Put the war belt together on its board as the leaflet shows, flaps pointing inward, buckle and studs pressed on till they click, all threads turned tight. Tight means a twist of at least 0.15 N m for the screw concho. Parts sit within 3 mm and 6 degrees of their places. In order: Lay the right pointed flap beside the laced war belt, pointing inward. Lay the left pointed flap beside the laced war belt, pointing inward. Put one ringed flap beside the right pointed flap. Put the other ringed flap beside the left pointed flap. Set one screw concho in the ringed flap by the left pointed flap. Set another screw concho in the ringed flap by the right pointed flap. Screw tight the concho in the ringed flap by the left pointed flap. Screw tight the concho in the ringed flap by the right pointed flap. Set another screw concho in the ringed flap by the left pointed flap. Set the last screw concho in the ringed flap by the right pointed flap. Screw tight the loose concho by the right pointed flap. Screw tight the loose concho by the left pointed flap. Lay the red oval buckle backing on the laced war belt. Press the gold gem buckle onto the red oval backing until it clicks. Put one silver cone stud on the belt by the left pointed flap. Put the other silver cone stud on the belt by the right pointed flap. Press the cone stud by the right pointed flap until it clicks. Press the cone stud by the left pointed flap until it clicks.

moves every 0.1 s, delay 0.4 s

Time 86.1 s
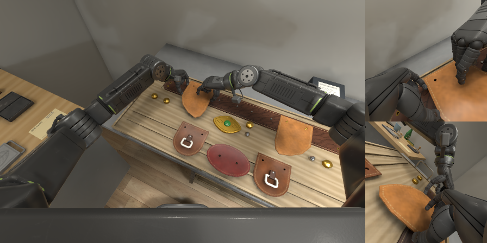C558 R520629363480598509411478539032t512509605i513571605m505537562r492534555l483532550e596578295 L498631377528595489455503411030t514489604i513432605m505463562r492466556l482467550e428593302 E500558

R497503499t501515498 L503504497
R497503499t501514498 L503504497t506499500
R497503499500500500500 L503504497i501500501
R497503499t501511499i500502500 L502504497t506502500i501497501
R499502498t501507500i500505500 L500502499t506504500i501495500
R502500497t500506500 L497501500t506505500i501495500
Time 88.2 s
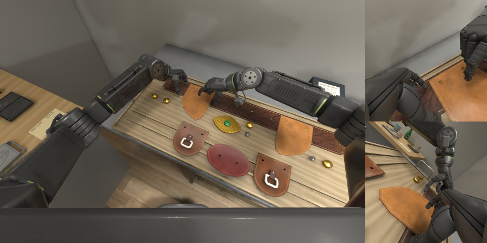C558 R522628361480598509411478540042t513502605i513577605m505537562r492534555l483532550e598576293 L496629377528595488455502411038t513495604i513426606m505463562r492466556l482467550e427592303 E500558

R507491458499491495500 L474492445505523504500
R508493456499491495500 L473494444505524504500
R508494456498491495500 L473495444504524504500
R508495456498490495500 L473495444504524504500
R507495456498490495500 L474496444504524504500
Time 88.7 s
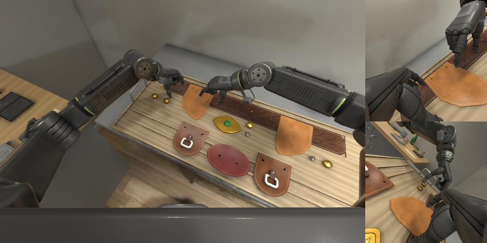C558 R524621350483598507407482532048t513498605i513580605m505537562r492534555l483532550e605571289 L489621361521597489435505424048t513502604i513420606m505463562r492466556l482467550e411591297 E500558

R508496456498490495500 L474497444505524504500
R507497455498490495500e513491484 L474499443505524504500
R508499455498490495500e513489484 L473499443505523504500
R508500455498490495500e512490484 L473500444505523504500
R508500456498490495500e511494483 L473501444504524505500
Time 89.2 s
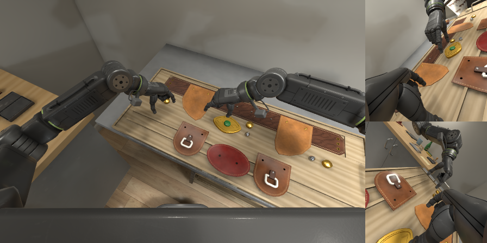C558 R528619333490599504403489520048t513498605i513580605m505537562r492534555l483532550e612568281 L478619339512599491414506450048t513502604i513420606m505463562r492466556l482467550e395589286 E500558

R508501456498491495500e510495483 L474502444504524505500
R507501459499491496500 L476502447504522504500
R506502464499492496500 L479502454504519503500
R504501473499494497500 L484501466502514502500
R503501484 L490501480501509502500
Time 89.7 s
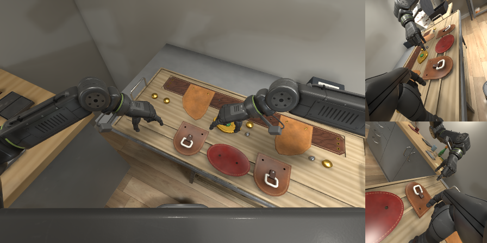C558 R531619315496600501400496507048t513498605i513580605m505537562r492534555l483532550e617564274 L466619317504600497402503480048t513502604i513420606m505463562r492466556l482467550e382583273 E500558

hold
hold
hold
hold
L500499498
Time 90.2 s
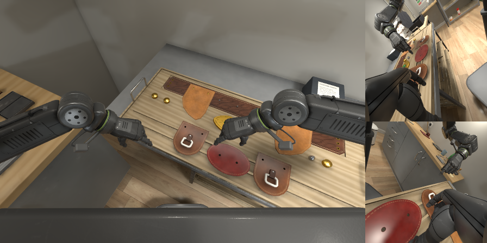C558 R533619306500600500400500500048t513498605i513580605m505537562r492534555l483532550e619563270 L460619305500600500400500499048t513502604i513420606m505463562r492466556l482467550e376577266 E500558

hold
B500500497
B500500486
B500500470
B499501456
B499501444
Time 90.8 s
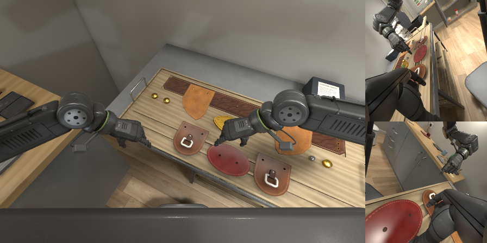C558 R533619305500600500400500500048t513498605i513580605m505537562r492534555l483532550e619563270 L460619305500600500400500499048t513502604i513420606m505463562r492466556l482467550e376577265 E500558

B499500436
B499500431
B499501430
B499501432
B499501439
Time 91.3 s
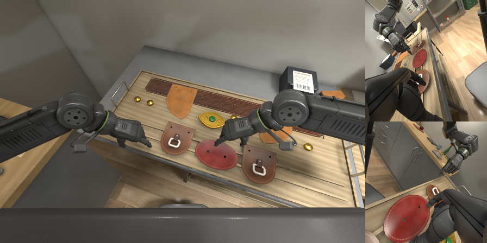C558 R533619305500600500400500500048t513498605i513580605m505537562r492534555l483532550e619563270 L460619305500600500400500499048t513502604i513420606m505463562r492466556l482467550e376577265 E500558

B499500449
B500500462
B500500477
hold
hold
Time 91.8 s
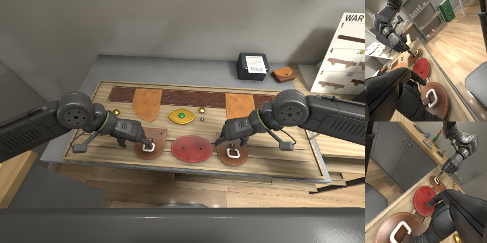C558 R533619305500600500400500500048t513498605i513580605m505537562r492534555l483532550e619563270 L460619305500600500400500499048t513502604i513420606m505463562r492466556l482467550e376577265 E500558

hold
hold
hold
hold
Lt500501500i500499500m500500502
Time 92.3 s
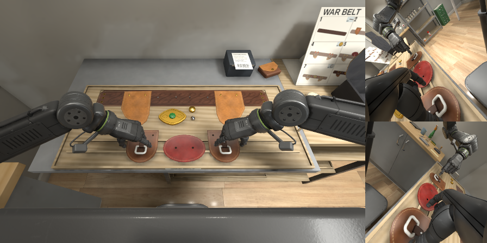C558 R533619305500600500400500500048t513498605i513580605m505537562r492534555l483532550e619563270 L460619305500600500400500499048t513502604i513420606m505463562r492466556l482467550e376577265 E500558

Lt500503500i502496500m499499513
Lt500506500i505494500m499488531
Lt500507499i506493499m499461539
Lt500506499i505496499m501451529
Lt500503499m501460512
Lm501479501
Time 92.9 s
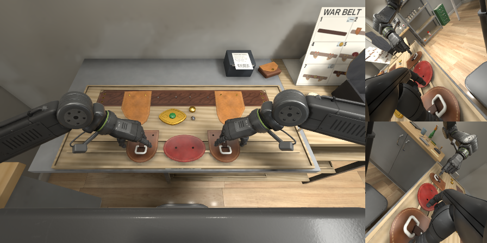C558 R533619305500600500400500500048t513498605i513580605m505537562r492534555l483532550e619563270 L460619305500600500400500499054t513505604i515415605m504462577r492466556l482467550e376577265 E500558

hold
hold
Ri501501500m500500502
Rt500498500i502504500m499502513
Rt500495500i505506500m499512531
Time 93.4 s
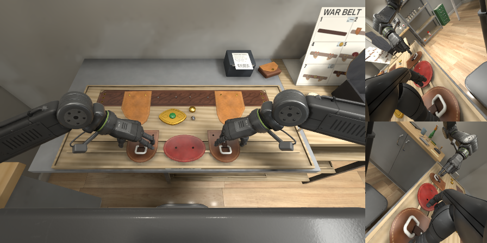C558 R533619305500600500400500500048t513498605i513580605m505537562r492534555l483532550e619563270 L460619305500600500400500499081t513510603i520412605m505412606r492466556l482467550e376577265 E500558

Rt500493499i506507499m499538539
Rt500494499m501549529
Rm501540512
Rm501521501
hold
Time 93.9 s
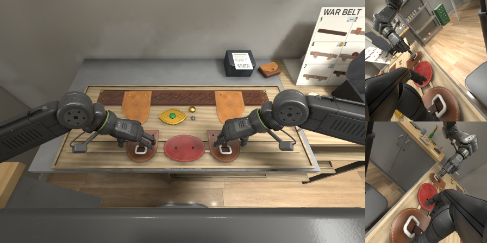C558 R533619305500600500400500500062t513493604i517587605m504548593r492534555l483532550e619563270 L460619305500600500400500499081t513510603i520412605m505411606r492466556l482467550e376577265 E500558

hold
Rm500501500
Rt500504501i501499500m500499500 Lt500496501i500501500m500501500
R500502499t500511501i501493501m500493500 L500501499t500489502i500507501m500507500
R500504499t500516501i500488500m500488500 L500504500t500484501i500512501m500512500
R500507499m500488500 L500506500m500511500
